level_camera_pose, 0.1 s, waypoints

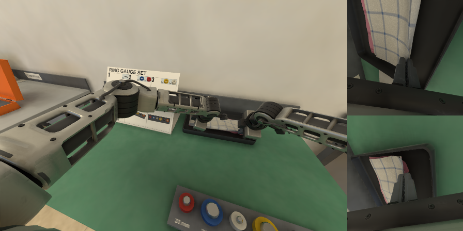R 329 395 407, 12 86 49, -21 51 -84, 2. L 120 396 461, -5 84 54, -31 50 -81, 2. Base. Camera 428, 0 59 81, 100 0 0
R582599352512586549479551416002 L530599365495584554469550419002 B500500500

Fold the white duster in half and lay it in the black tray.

R582599352512586549479550416000 L530600365494584553469549419006
